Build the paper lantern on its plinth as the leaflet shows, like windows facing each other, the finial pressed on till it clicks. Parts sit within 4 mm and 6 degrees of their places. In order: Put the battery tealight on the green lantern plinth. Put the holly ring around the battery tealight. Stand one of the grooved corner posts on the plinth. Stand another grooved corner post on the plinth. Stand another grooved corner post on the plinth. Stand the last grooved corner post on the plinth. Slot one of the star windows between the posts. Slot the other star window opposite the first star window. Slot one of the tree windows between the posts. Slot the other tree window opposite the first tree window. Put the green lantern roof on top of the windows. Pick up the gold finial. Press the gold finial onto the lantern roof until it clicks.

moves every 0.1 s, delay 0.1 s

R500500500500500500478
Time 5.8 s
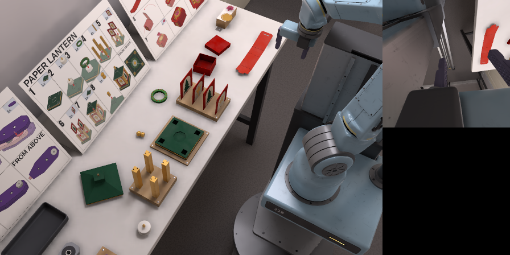C555 R585725473500600500414500551072e626642410

R492501493
R480501483
R469502473
R462503467
R459504464
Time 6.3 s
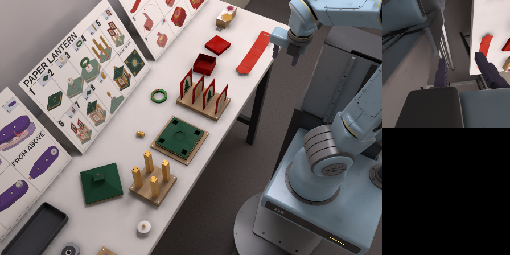C555 R575726464500600500414500551050e624641409

R459504463
R460504462
R460505462
R461506461
R461506460
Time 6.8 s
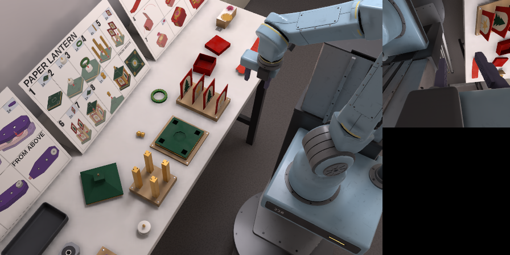C555 R553728445500600500414500551050e616638408

R462506460
R462506460
R463507459
R463508458499500500500
R463508458
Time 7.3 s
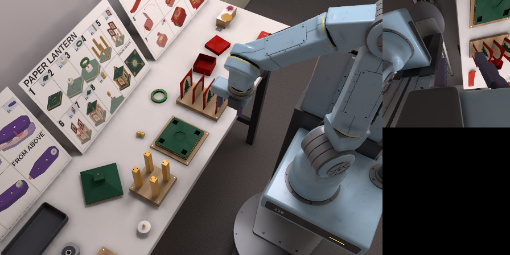C555 R532732423500600500414500551050e599636405

R464508458
R465509457
R465509457
R465509456
R466510456
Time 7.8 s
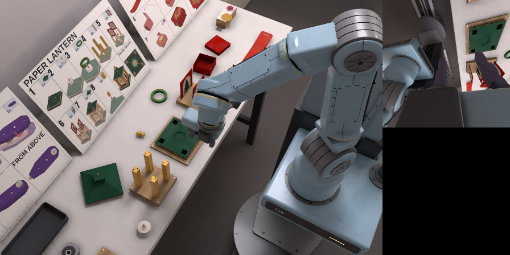C555 R512736400500600500414500551050e579637396

R466510456
R466510456
R466510455
R467510456499500500500
R467513458
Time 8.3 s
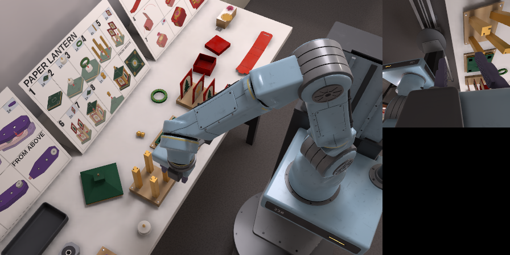C555 R494742377500600500414500551050e561642382

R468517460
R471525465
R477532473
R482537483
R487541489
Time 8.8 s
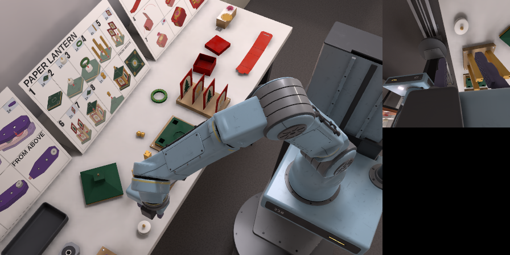C555 R479755358500600500414500550050e544653369

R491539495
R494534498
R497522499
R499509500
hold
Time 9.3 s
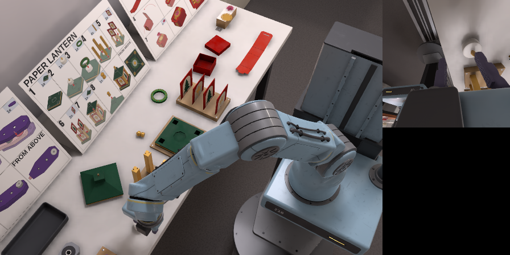C555 R475772356500600500414500550050e533663363

hold
R499498501500502500500
R494489503500508500500
R487481507500515500500
R477489513500527500500
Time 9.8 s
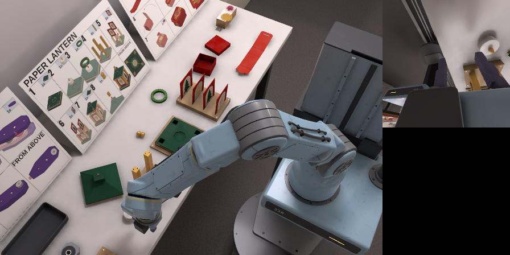C555 R473768357499600500418500557050e533663364

R469502518500535500500
R473512515500528499500
R482513510500516500500
R492508505500506500500
R498503502
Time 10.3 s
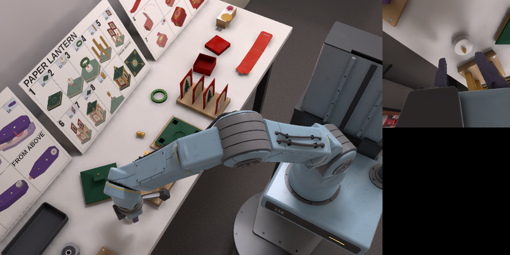C555 R461770364499600500450500587050e526670362

hold
hold
R496498502500507500500
R493496505500514500500
R492499506500512500500
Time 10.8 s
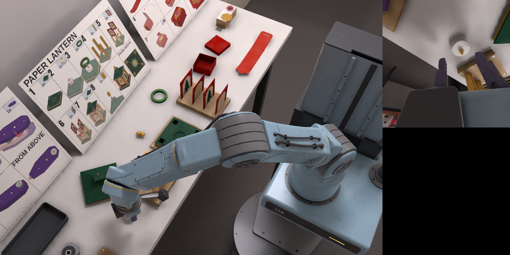C555 R460770365499600500457500590050e526670362

R494503504500508500500
R496504502
R499501501500501500500
hold
R500500500
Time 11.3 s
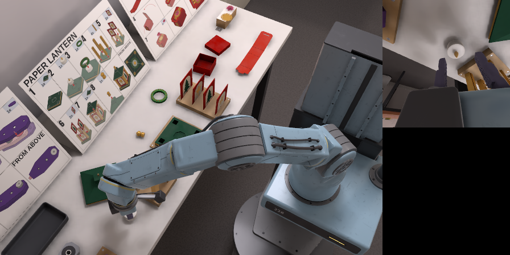C555 R458771367499600500466500594050e524672362

R500502500
R500513500
R500525501
R500525501
R500516502
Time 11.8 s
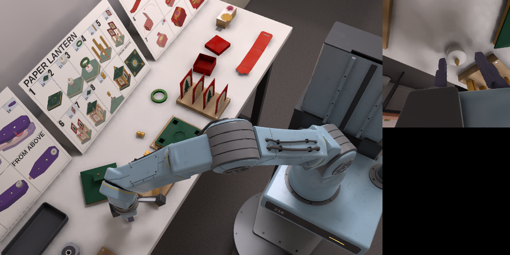C555 R458778367500600500466500594050e522675362

R500507501
hold
R500500500
R500500500500500500479
hold
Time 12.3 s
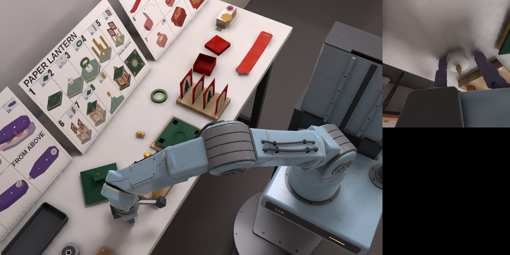C555 R458781367499600500466500594050e520677362

hold
hold
hold
hold
R500497500
R500484500500500500490
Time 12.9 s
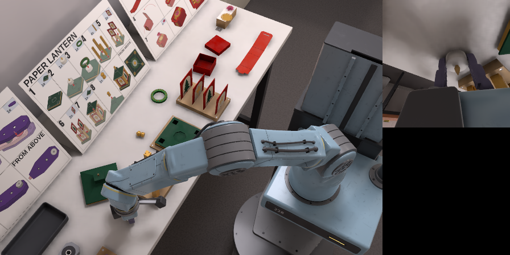C555 R458781367499600500466500594036e520677362

R500468500
R501455500
R501447501
R502446505
R505448511
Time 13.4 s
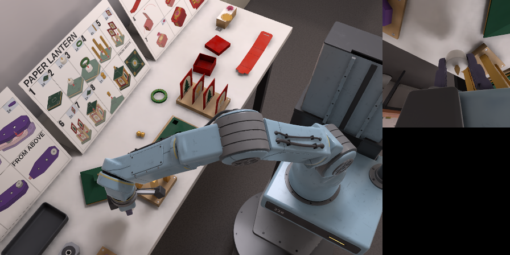C555 R458762367499600500466500594036e527668364

R513460524
R520472537
R525487544
R527496548501500500500
R527500548e515485519
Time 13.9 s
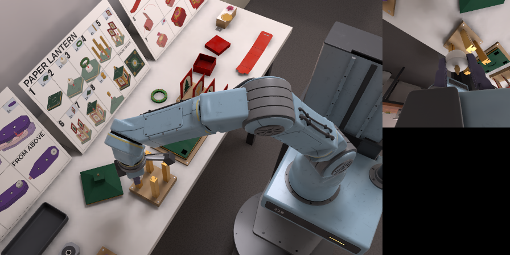C555 R467744382499600499467501594036e539655374

R527500548e514487519
R527500548e513489521
R527500549e513490522
R527500548e512491522
R526502547500500500500e509493521
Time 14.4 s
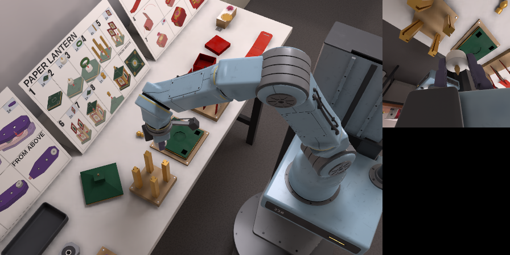C555 R482744409499600500467500594036e546648385

R523510542e503497518
R519519533e495501514
R513525522e488505510
R508529513
R503532506
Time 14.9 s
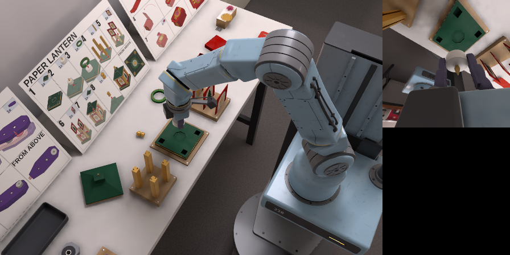C555 R494751429500600500467500594036e546648394

R501532502
R500533500
R500532500
R500525500
R500516500
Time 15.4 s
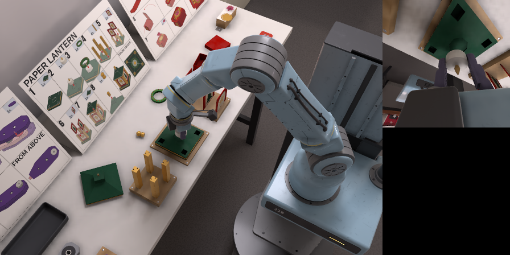C555 R495769430500600500466500594036e534655398

R500508500
R500503500
hold
hold
R499500503500500501500
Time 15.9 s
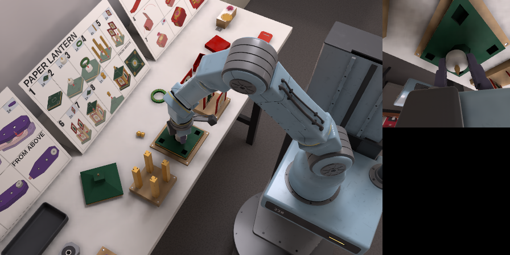C555 R495773430500600500466500594036e532657399

R498500506
hold
R499500501
hold
hold
R499503501501500500500
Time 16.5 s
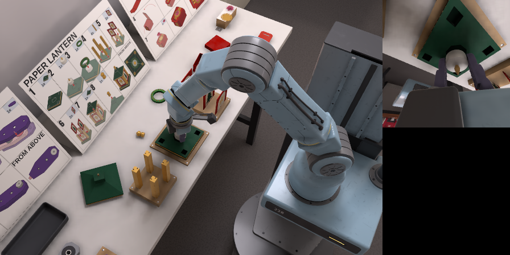C555 R494773432499600500466499594036e531657400

R499506501
R499507501
R500506500
R500504500
hold
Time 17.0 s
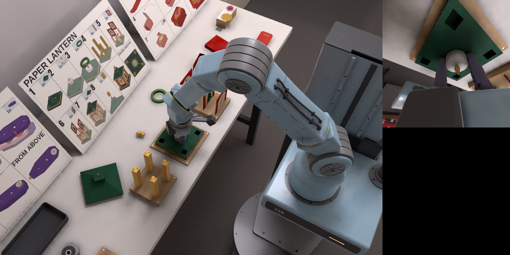C555 R494776432499600501466498594036e529659401

hold
R500500500500500500513
hold
hold
hold
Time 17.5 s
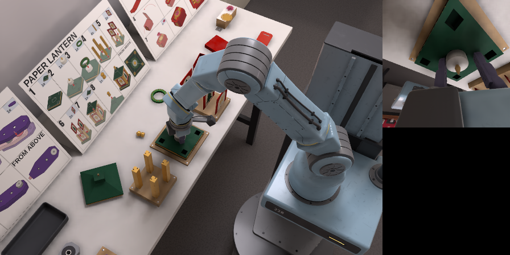C555 R494776432499600501466498594049e529659401

R500498500
R500486499
R500472500500501500519
R495463509500505500500
R488463522500510500500
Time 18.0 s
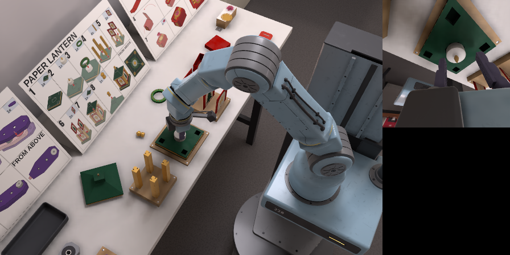C555 R494768432499600501468498595056e533656399

R481481536500515500500
R476502545500517500500
R473515548499517499500e465530521
R474518548499516500500
R474520549500517500500
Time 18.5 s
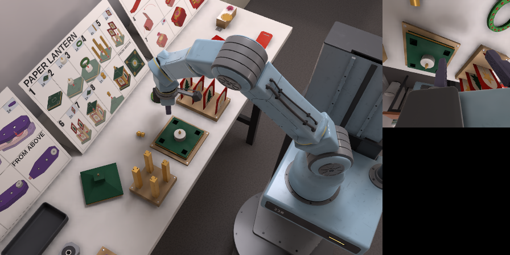C555 R482764454499600501496499600068e527661405

R476520547500517500500
R481519536500512500500
R487517525500507501500
R493510512
R497504504
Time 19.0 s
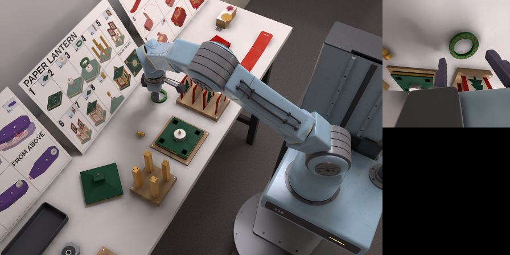C555 R473774474500600501518499598068e514678418

hold
R500500500
R500501500
R500509500
R500517501
